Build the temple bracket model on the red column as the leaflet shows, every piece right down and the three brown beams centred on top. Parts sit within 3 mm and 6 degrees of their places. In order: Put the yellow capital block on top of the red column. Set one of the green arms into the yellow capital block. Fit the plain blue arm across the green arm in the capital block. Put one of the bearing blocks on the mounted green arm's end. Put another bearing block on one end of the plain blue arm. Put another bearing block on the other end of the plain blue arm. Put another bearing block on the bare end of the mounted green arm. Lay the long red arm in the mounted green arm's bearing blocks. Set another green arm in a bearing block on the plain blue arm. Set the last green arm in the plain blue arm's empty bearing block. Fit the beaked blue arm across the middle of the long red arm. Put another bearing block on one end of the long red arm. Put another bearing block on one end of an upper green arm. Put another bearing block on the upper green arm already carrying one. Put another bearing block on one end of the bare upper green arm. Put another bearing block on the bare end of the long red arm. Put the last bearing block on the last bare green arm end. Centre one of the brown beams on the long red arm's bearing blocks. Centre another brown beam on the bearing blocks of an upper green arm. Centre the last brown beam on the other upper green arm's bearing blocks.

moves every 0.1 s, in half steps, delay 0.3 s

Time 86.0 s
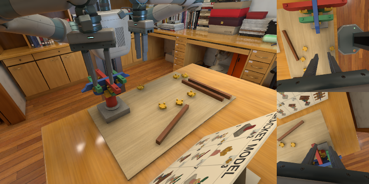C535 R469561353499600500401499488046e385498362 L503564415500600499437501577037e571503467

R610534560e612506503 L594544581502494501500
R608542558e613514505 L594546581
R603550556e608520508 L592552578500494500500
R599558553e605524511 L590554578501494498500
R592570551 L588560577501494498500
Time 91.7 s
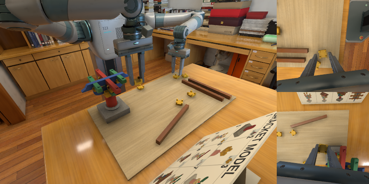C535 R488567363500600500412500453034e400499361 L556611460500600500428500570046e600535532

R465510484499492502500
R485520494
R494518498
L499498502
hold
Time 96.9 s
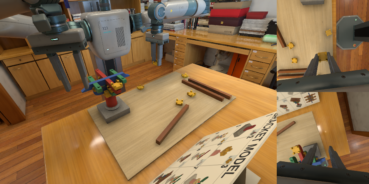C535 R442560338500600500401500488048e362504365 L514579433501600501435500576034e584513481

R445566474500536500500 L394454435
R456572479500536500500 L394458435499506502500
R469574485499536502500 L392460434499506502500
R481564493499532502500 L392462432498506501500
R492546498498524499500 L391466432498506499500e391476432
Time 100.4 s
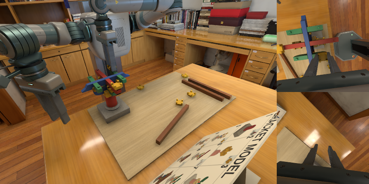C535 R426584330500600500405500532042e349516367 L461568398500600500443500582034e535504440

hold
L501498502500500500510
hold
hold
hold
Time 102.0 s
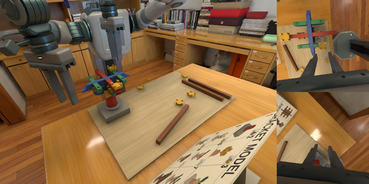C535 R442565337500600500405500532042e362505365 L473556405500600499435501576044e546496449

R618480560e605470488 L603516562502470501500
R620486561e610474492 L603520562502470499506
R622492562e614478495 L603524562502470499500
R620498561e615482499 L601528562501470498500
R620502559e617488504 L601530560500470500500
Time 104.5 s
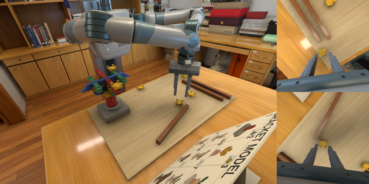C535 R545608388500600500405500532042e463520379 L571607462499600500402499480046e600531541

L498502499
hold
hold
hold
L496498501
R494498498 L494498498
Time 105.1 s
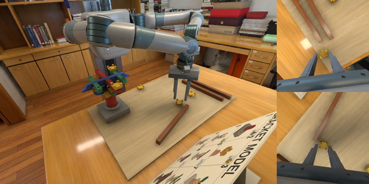C535 R545611388500600500405500532042e463522379 L572611462500600500402500479046e600533542

hold
L494496498
L496496499
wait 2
R498512501
R498526501
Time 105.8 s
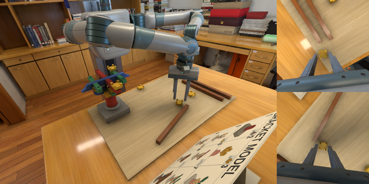C535 R545611388500600500405500532042e462522378 L571611462500600500402500479046e600533541

R498538501
R496538499
R496528499
R498516501
hold
hold
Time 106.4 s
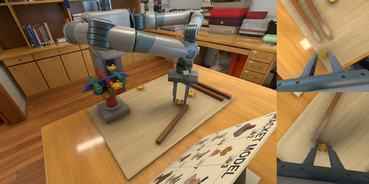C535 R545617388500600500405500532042e463526378 L571611462500600500402500479046e600533541

hold
R498498501500500500486
hold
hold
hold
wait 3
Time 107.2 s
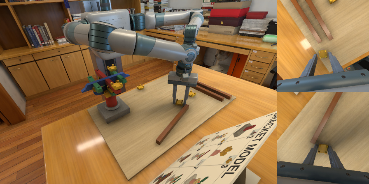C535 R545619388500600500405500532040e463527379 L571611462500600500402500479046e600533541

hold
R498488499500500500493
R496472499500500500504
R488444499500504500500
R476416497500508500500
R456396494500516500500
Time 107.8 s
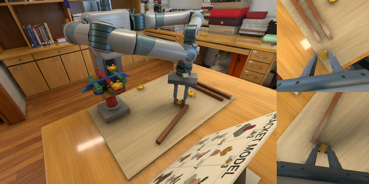C535 R545616388500600500405500532034e463526379 L571611462500600500402500479046e600533541

R439390489500522500500e443422475
R422394488500526500500e429424472
R411400485502526501500e419426471
R402406485502526501500
R397412481501526502500
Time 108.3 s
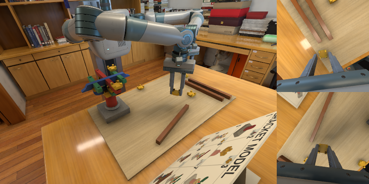C535 R534594386501600499411501545034e453511374 L571611462500600500402500479046e600533541

R391416482501528502500
R389422481501528502500
R387426480502528501500
R383430481501528502500e391456490
R381434481501528502500e388460493
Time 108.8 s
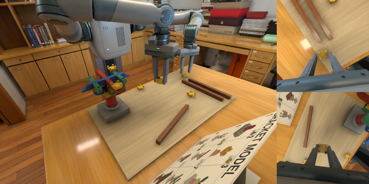C535 R511576381501600500422501563034e430496367 L571611462500600500402500479046e600533541

R379440480501528502500e384466498
R383450479501526502500
R391466482501524502500
R415484484499518502500
R444506490499512502500
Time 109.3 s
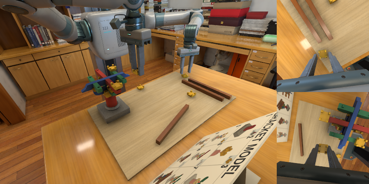C535 R486563377501600500437500577034e404488366 L571611462500600500402500479046e600533541

R474518497
R490520499
R496514501
hold
L498498501
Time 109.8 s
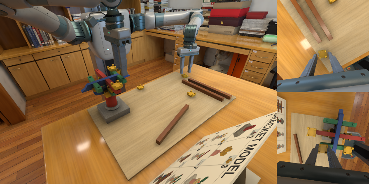C535 R477564375500600500442500582034e393489365 L571611462500600500402500479046e600533541

hold
hold
R498502499
R498506499501502498500
R498510499
R498512501
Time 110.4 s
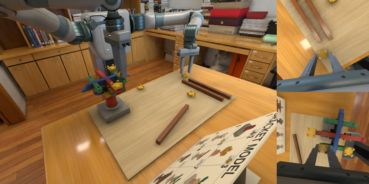C535 R477565375500600500442500582034e393489365 L571611462500600500402500479046e600533541

R498510501500500500500
R498508501
R499504502
R499504502
hold
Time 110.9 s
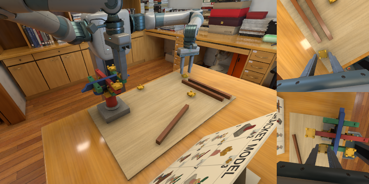C535 R477568375500600500443500582034e393491364 L571611462500600500402500479046e600533541

R498500501
hold
hold
R498498501500500500510
hold
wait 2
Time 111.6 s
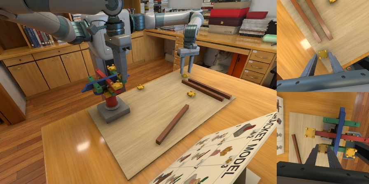C535 R477568375500600500443500582039e393491364 L571611462500600500402500479046e600533541

R498488501
R498470501e502484507
R502454513500498500500e505472512
R507444533500496500500
R517454565500492500500
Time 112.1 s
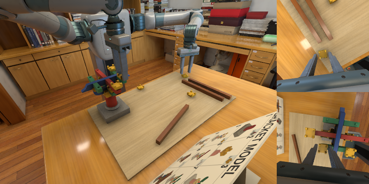C535 R477566375500600500443500582044e393490364 L571611461500600500402500479046e600533541

R527474595500488500500
R533500618500484500506
R535524624500484500500e577480514
R533544624500484500500e585488514
R531562617500484500500e592498512
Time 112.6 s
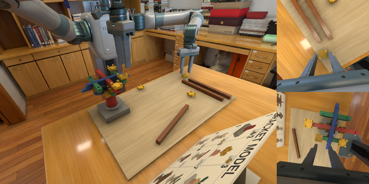C535 R482560392500600500436500577050e400483368 L571611462500600500402500479046e600533541

R529578610502484501500e597514509
R527590601502484499500e602526508
R524600590502484499496e600538506
R519610578502482499500e598550505
R515618565502482499500
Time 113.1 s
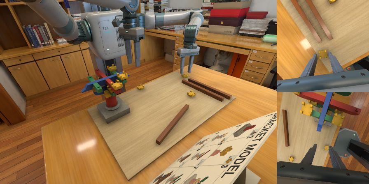C535 R489575417499600499427500569049e420482371 L571611462500600500402500479046e600533541

R513624549501484498500
R507618535501486498500
R502604521501488498500e553570496
R499578510
R499550504
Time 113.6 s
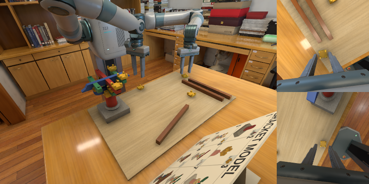C535 R493602429499600500419500559046e441496372 L571611462500600500402500479046e600533541

R498526501
R498510499
hold
hold
hold
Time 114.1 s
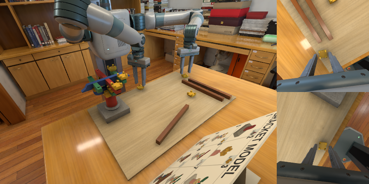C535 R493611430500600500418500557046e446503372 L571611462500600500402500479046e600533541

R499512502
R499526502500498500500
R499536502
R500536500
R498528499
R498518501
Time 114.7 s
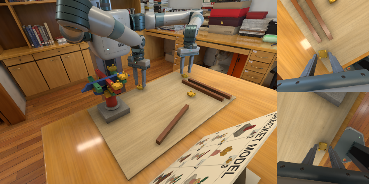C535 R493615430500600500418500557046e447506371 L571611462500600500402500479046e600533541

hold
hold
hold
R498498499500500500482
hold
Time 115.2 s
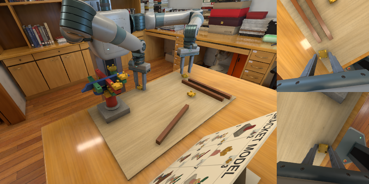C535 R493619430500600500418500557046e448510371 L571611462500600500402500479046e600533541

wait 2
R498496501
R498482501500500500493
R496462501500500500504e491470504
R496432499500502500500e477448502
R494406498e467432505
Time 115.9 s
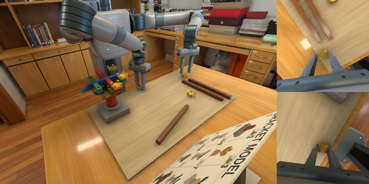C535 R493618430500600500418500557034e448509371 L571611462500600500402500479046e600533541

R490386493500506500500e453422505
R483378487500508500500e439420503
R472376480500512500500e425424500
R464378473500512500500e413432498
R456384465500512500500e404440496
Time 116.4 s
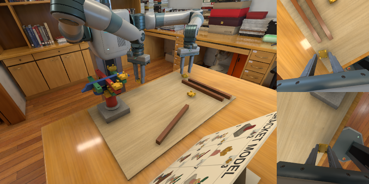C535 R492598428500600500419500559034e440494372 L571611462500600500402500479046e600533541

R447390458501512502500e395450495
R438398449501514502500e385460494
R431406443499514502500e379470493
R422418436500514500500e373482493
R417428433500512500500e373494495
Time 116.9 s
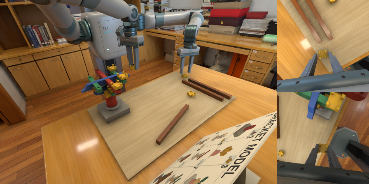C535 R482573420500600500425500567034e417481371 L571611462500600500402500479046e600533541

R411440427499512502500e370506496
R407450424499512502500e371518499
R405462419499514502500e373530499
R403474418499514502500e377538502
R401490416499514502500e382548504
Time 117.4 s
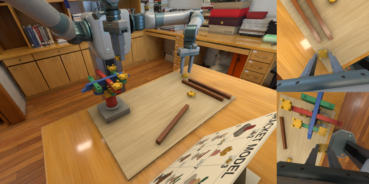C535 R467558407501600500432500573034e387479370 L571611462500600500402500479046e600533541

R403506418498512501500e390556506
R412528427498512501500e405560504
R428544440498510501500
R453550462
R476546481
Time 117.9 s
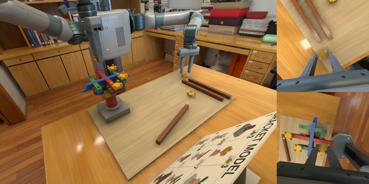C535 R446555389501600501439500579034e360490371 L571611462500600500402500479046e600533541

R493532494
R500520500
R499510502
hold
hold
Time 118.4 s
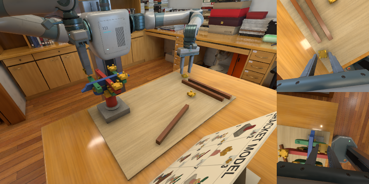C535 R439564382500600500442500582034e354498370 L571611461500600500402500479046e600533541

hold
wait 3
R501500502
hold
hold
hold
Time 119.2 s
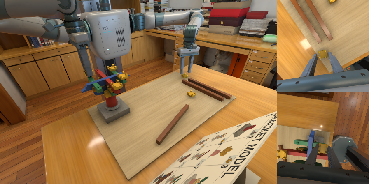C535 R439565382500600500442500582034e354498370 L571611461500600500402500479046e600533541

hold
R498500501500502500500 L498512501
R499504502 L498526501
R499508502 L499538502
R500510500 L500538500500500500500
R498510499 L499528502
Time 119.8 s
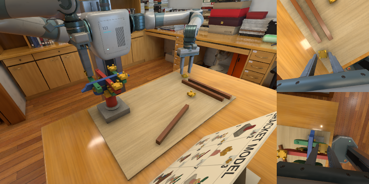C535 R439566382500600500443500582034e355498370 L571614462500600500402500479046e600534541

R498508501 L498516501
R499506502
R499504502
hold
L500498500
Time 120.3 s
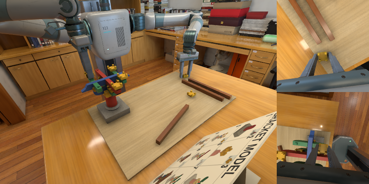C535 R439568382500600500443500582034e355499369 L571619462500600500402500479046e600536540

hold
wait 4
L499500502e501496498
Le501496498
hold
L499498502
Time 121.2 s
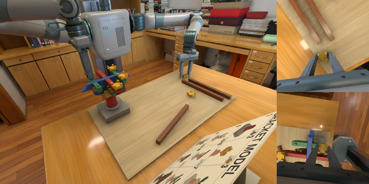C535 R439568382500600500443500582034e355499369 L571619461500600500402500479046e600536540

hold
hold
R499498502500500500510 L499498502500500500482
hold
hold
hold
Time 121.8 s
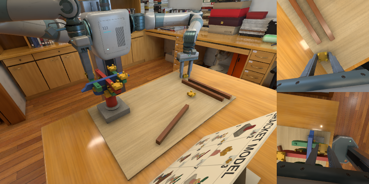C535 R439568382500600500443500582036e355499369 L571619462500600500402500479044e600536540

R498492501 L499490502
R498478501 L498474501500500500493
R495462496 L490448497500500500504
R487450486e490484512 L476420491500498500500
R472452465e473494515 L455404481500496500500
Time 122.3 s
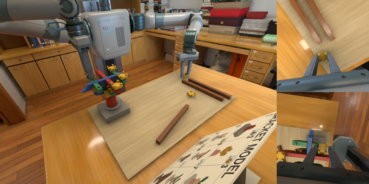C535 R439566382500600500443500582044e355499369 L571616462500600500402500479034e600535541

R455464439500502500500e458512517 L435400471500494500500
R439482420500504500506e448532516 L419406464502492501500e497448422
R433502408e446544514 L408414459502490501500e493446409
R431520408e451548513 L400422455502490501500e489444399
R432536410498502501500e456550510 L396430456500490500500
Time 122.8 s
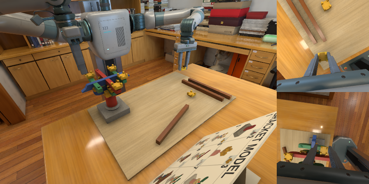C535 R433559372500600500444500583050e348500373 L561598457500600499403500476034e600527533

R437552416498504501496e460552509 L394436455499490502500
R443568423e466548509 L392440455499490502500
R452580436e473544507 L391444452499490502500
R464586452498502501500 L391448452499490502500
R477578471 L389450452499490502500
